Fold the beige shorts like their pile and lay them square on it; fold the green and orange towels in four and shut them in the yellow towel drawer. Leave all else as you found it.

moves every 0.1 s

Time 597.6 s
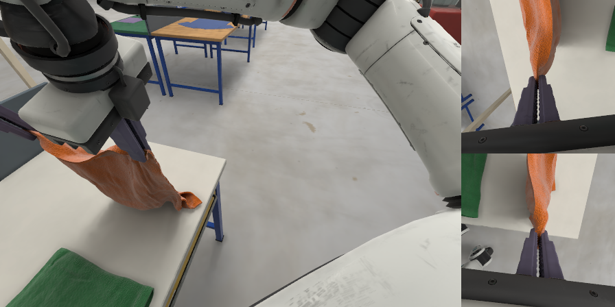C545 R464556310487595528524475594005e540505322 L404556325500592540477539411004e381522232 E476546

R493462486501500503500e497470484 L493463490503501499500
R493464486501501502500e498470483 L494464490503501499500
R493467486501501502500e496477484 L494466489504501499500
R493469486501501503500e498477483 L494468489504502499500
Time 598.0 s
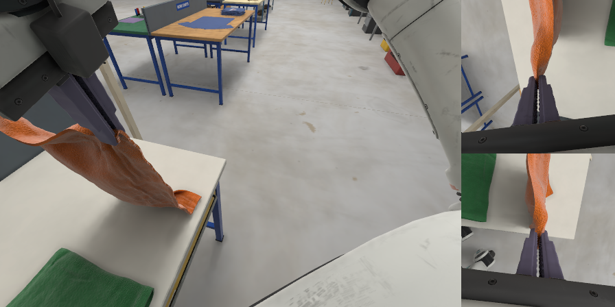C545 R461541304484594530526475593005e538494315 L401541320503589545477544413004e380517227 E476546

R494471487e500476482 L494471489
R494472487500500502500e499480484 L495472489502501499500
R494475486499500503500 L495475488
R494477486499500503500 L495478487502500499500
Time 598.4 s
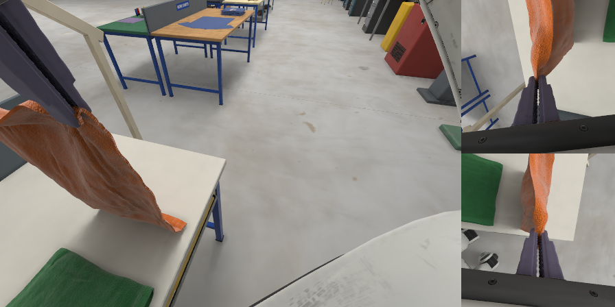C545 R459530299481593530526475593005e537485309 L399530316504588547476547415004e380514225 E476546

R495479486499500502500 L495479487
R495480486499500501500e497487485 L495480487502501500500
R494481486499501502500e499483482 L495481487
R494482486499501502500e499486484 L495482486
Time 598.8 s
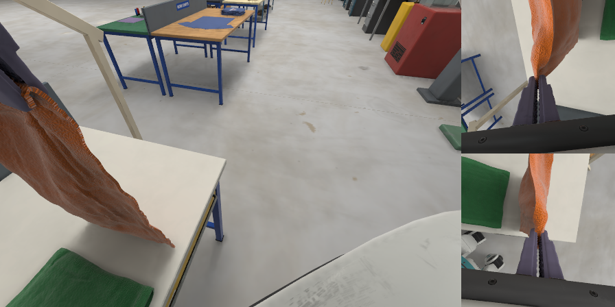C545 R456520292478593528528478594005e536479302 L397520309505587550475549417004e380511221 E476546

R495484486499500502500 L495483487501500499500
R496485488 L496485488
R497491492 L497491493501501500500
L499497498
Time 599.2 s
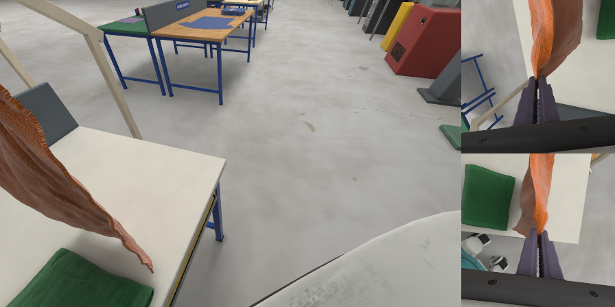C545 R454514287477593528528479594005e534477298 L395514304506586551475550417004e380510219 E476546

hold
hold
hold
hold
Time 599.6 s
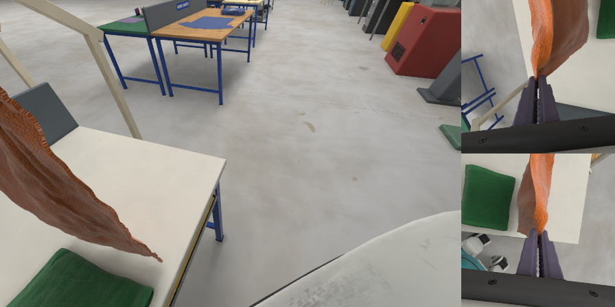C545 R454514287477593528528479594005e534477297 L395514304506586551475550417004e380510219 E476546

hold
hold
hold
hold
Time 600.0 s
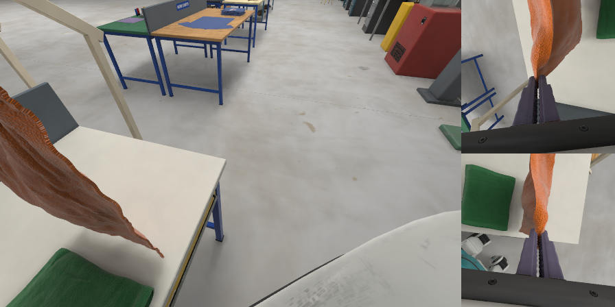C545 R454514287477593528528479594005e534477297 L395514304506586551475550417004e380510219 E476546

hold
hold
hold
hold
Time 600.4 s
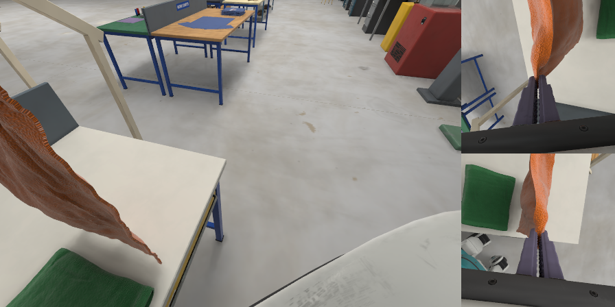C545 R454514287477593528528479594005e534477298 L395514304506586550475550417004e380510219 E476546

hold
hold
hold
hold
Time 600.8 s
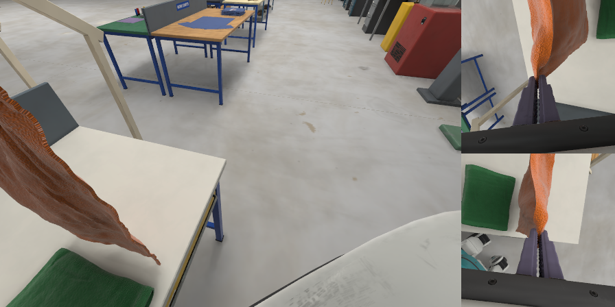C545 R454514287477593528528479594005e534477298 L395514304506586550475550417004e380510219 E476546

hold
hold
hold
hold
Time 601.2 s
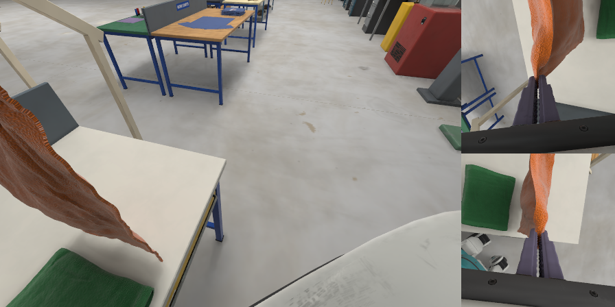C545 R454514287477593528528479594005e534477298 L395514304506586551475550417004e380510219 E476546

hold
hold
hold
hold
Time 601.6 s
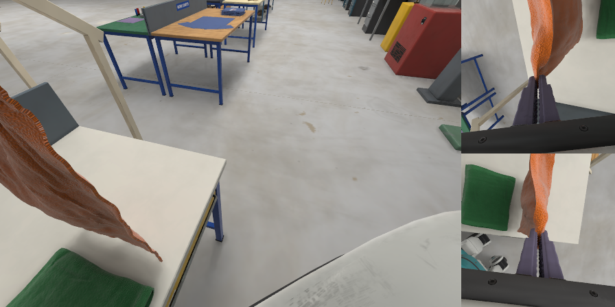C545 R454514287477593528528479594005e534477298 L395514304506586551475550417004e380510219 E476546

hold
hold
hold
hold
